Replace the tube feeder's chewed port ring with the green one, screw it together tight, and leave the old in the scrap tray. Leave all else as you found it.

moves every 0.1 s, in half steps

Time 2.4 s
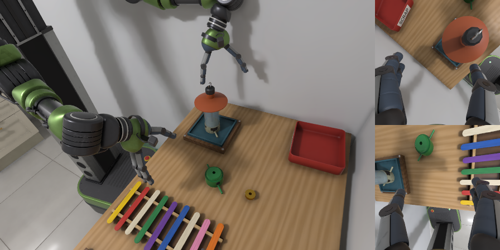C543 R465616346535593508453525416126t500425646i512574647m488574647e371563382 L519595415518594472402516492126t500575645i512426647m488426647e450530472

R499498502t500501500i500499500m500499500 L497498503t500499500i500501500m500501500
R502494512498500499500t500509500i500491500m500491500 L490500503498496499500t500491500i500509500m500509500
R508486529496500498500t500512500i500488500m500488500 L480502502494492498500t500488500i500512500m500512500
R516476552493502497500t500511500i500489500m500489500 L464508505491484496500t500489500i500511500m500511500
R525464575489502495500t500510499i500490499m500490499 L448512505487478495500t500489500i500511500m500511500
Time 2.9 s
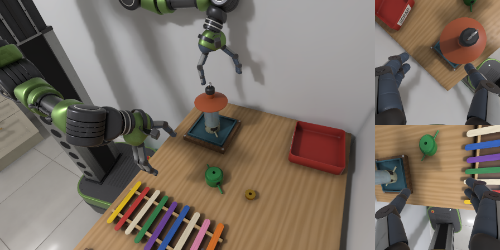C543 R467614349535593507453524415109t500436646i512562647m488562647e370564384 L517596415520594471402517487110t500564646i512437647m488437647e446536474

R531456593488502493500t500511500i500489500m500489500 L435516506483472493500t500489500i500511500m500511500
R535452605486502492500t500511500i500489500m500489500 L424518506480466492500t500489500i500511500m500511500
R537450610486502492500t500511500i500489500m500489500 L417522507475462492500t500497500i500502500m500502500
R539450611486502492500t500508500i500494500m500494500 L412522509473460491500t500485500i500511500m500511500
R540450609486502492500t500502500i500498500m500498500 L412524514473460491500t500498500i500501500m500501500
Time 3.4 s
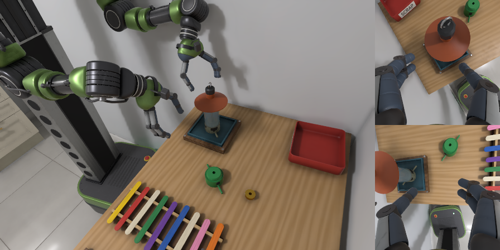C543 R475605370540592496452517414080t500451646i512548647m488548647e366566393 L502600416533587464409518462087t500552646i512448647m488448647e424556484

R540450609486502492500t500507500i500494500m500494500 L414524519474460489500t500486500i500511500m500511500
R537448610484502491500t500518498i500486499m500486499 L416524526475460492500t500503500i500499500m500499500
R537448610484502491500t500505500i500496500m500496500 L420522532475458492500
R537448610486502492500t500496500i500503500m500503500 L423522540473458491500t500506499
R539450611486502492500 L425524545474458489500
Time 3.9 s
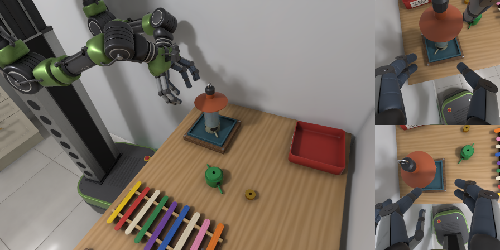C543 R484593395544588484451509413068t500457646i512543647m488543647e367566399 L484605422551577461429512431080t500549646i512452647m488452647e396567498

R539450611486502492500 L429524551474460489500
R539450611486502492500 L431522552476460490500t500501500
R539450606486502492500 L438520550478464491500
R535454601485502494500 L444518546480468492500
R530460586487502495500 L456516538483474493500
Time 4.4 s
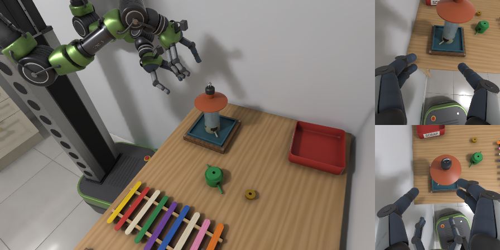C543 R493583417548584474450502413075t500453646i512546647m488546647e375564405 L471610433565567465450503413082t500550645i512451647m488451647e372568513

R522468567491500494500 L465512529487478495500
R514480545495500496500 L475508518
R506488522 L485504509496492498500
hold
hold
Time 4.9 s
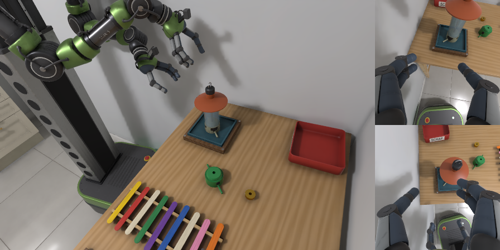C543 R496580424550582471450500414075t500453646i512546647m488546647e379563409 L468611436569564468458500409082t500550645i512451647m488451647e365566518

hold
hold
hold
R496498500 L496498498
L496496498
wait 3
B500499501
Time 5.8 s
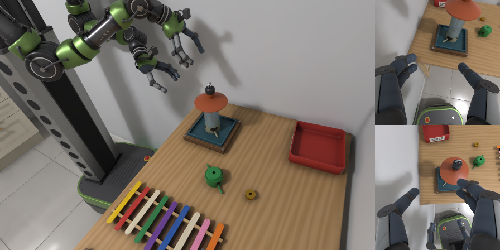C543 R495580424550582471450500413075t500453646i512546647m488546647e379563409 L467611436569565468458500409082t500550645i512451647m488451647e365566518

B501490504
R496498498 B503475510
B506460517
B507449521
B508445523
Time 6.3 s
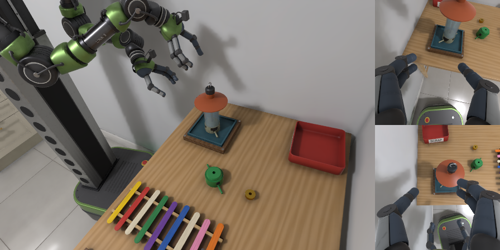C543 R494579417551582473454500411075t500453646i512546647m488546647e378563396 L466611427570564470462500408082t500550645i512451647m488451647e360567505

B507447522
B506456518
L499500513498500499500 B504470513
B502487506
hold
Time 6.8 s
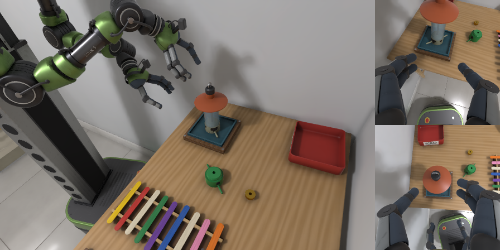C543 R493580404552582477459501409075t500453646i512546647m488546647e378563378 L463611413572564475467500406082t500550645i512451647m488451647e353566486

hold
hold
hold
hold
hold
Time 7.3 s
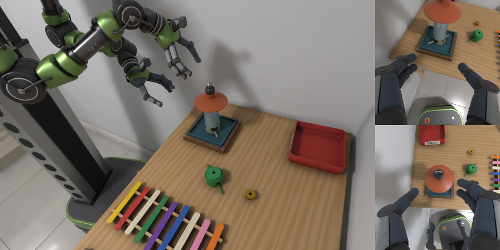C543 R493580406552582476459500409075t500453646i512546647m488546647e378563379 L464611415572564474467500406082t500550645i512451647m488451647e354566487

hold
hold
hold
hold
hold
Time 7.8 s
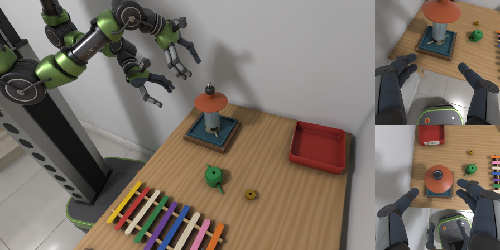C543 R493580406552582476459500409075t500453646i512546647m488546647e378563379 L464611415572564474467500406082t500550645i512451647m488451647e353566486

hold
R503500497502508505500t500507500i500493500m500493500
R509502495505516513500t500512500i500488500m500488500
R518504492511528522500i500488500m500488500
R526508489514538529500t500504500i500497500m500497500
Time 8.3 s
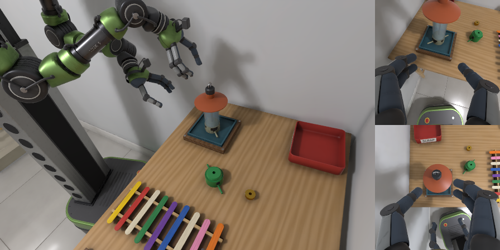C543 R494580405546585475452500412057t500463646i512537647m488537647e382561380 L464611414572564474467500406082t500550645i512451647m488451647e354566486

R531510487516546535500t500515497i500489498m500489498
R534510486519550538500t500504499i500497499m500497499
R535510484519552538500t500513497i500489498m500489498
R535510484518554540500t500495501i500502501m500502501
R535512484518554540500
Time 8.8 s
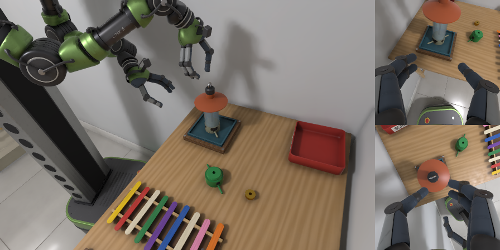C543 R501583402512597477425493434038t500474644i512528645m488528645e400551383 L464611414572564474467500406082t500550645i512451647m488451647e354566486

R535516484518552540500
R530524484518548535500
R526534485516542530500
R517546490511528520500
R509554495506516511500
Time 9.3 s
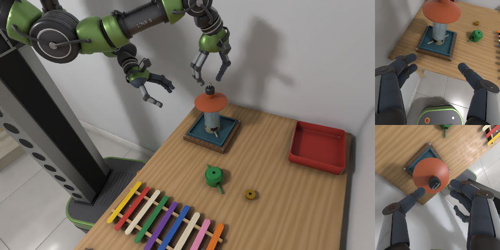C543 R507589399481598490411478460049t500467645i512532647m488532647e416536382 L464611414572564474467500406082t500550645i512451647m488451647e353566486

R501552498
R496544498
R496526498
hold
hold
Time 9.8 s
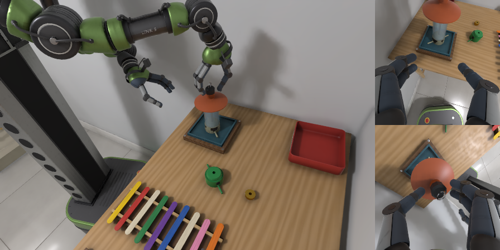C543 R507598399479597491410477463049t500466645i512532647m488532647e418535382 L464611415572564474467500406082t500550645i512451647m488451647e353566487

hold
hold
Rt500504500i500496500m500496500
Rt500512500i500488500m500488500
Ri500488500m500488500
Rt500512500i500488500m500488500
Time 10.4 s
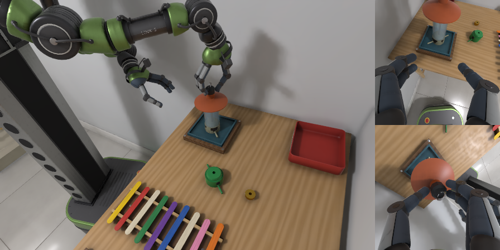C543 R507598399479597491410477463029t500477645i512523647m488523647e418535382 L464611414572564474467500406082t500550645i512451647m488451647e353566486

Rt500504499i500496499m500496499
Rt500512496i500490497m500490497
Rt500521490i500484493m500483493
Rt500525488i500481492m500480492
R498498499501494498500t500525488i500480492m500479492
R497496501501472498500t500527486i500478491m500476490
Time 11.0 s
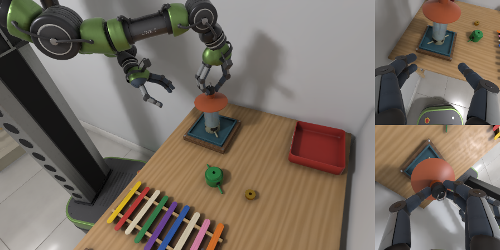C543 R507598399479597491410477462022t500481644i512519646m488520646e417535382 L464611414572564474467500406082t500550645i512451647m488451647e353566486

R497496503501442498500t500527487i500477491
R494496504500408500500
R494496504500382500500i500478491
R492496503500366500500
R493496501500360500500
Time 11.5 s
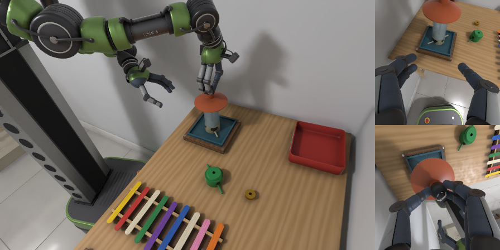C543 R507598400489597480451477416021t500481644i512518646m488519646e419534381 L464611415572564474467500406082t500550645i512451647m488451647e353566487

R491496501500358500500
R492496499500358500500
R493496497500358500500
R493496495500358500500t500526488i500479491m500478491
R494496493500360500500
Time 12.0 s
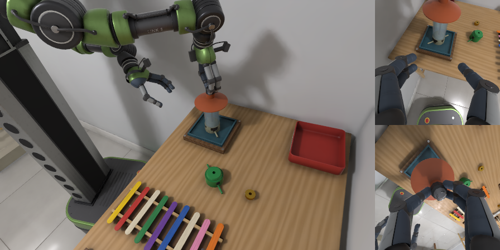C543 R506598400512597480546477414021t500481644i512518646m488519646e423528382 L464611415572564474467500406082t500550645i512451647m488451647e353566487

R492496493499360502500
R492496493497360501500
R495498491497358501500
R495498491498358499500
R497496492498358499500
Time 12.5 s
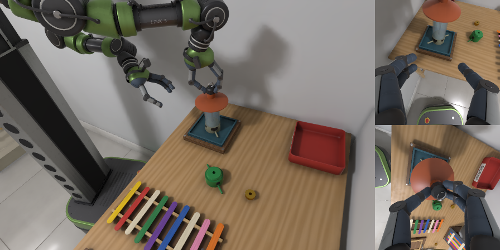C543 R506598399523597500597477495021t500481644i512518646m488519646e426522383 L464611415572564474467500406082t500550645i512451647m488451647e353566486

R497498492498360499500
R499496493498360499500
R500498494498360499500
R502498496498358499500
R502498496498358499500
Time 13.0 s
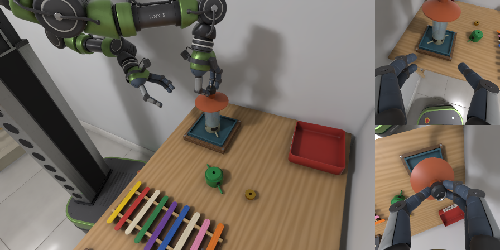C543 R506598398513597519555477580021t500481644i512518646m488519646e425524385 L464611414572564474467500406082t500550645i512451647m488451647e353566486

R503498499498358499500
R503498499499358497500t500525489
R503496499499358497500
R502498501499360497500
R501496503498360499500
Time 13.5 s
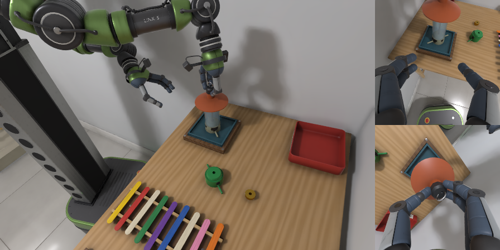C543 R507598398491597521460477589021t500481644i512518646m488519646e420531385 L464611414572564474467500406082t500550645i512451647m488451647e353566486

R503496503498360499500
R501496503501362498500
R501496503501374498500
R498496504501392498500
R497496501501428498500
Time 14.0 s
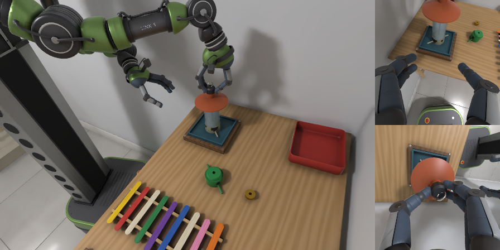C543 R507598399478597504404478519021t500481644i512518646m488519646e417535383 L464611414572564474467500406082t500550645i512451647m488451647e353566487

hold
hold
R498496499500498500500
hold
hold
hold
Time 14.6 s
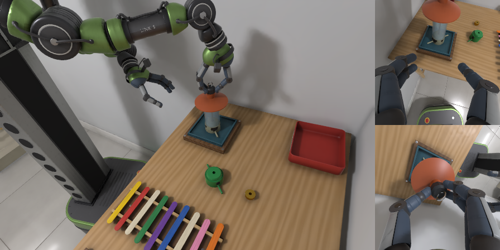C543 R507598399478598501402478503021t500481644i512518646m488519646e417536383 L464611414572564474467500406082t500550645i512451647m488451647e353566487

R496496498500512500500t500513495i500489496m500488496
R496496498500526500500t500500499i500499500m500499500
R497496497500552500500t500499500i500501500m500501500
R497498497500576500500t500498500i500503500m500503500
R495498496500606500500t500497500i500504500m500504500
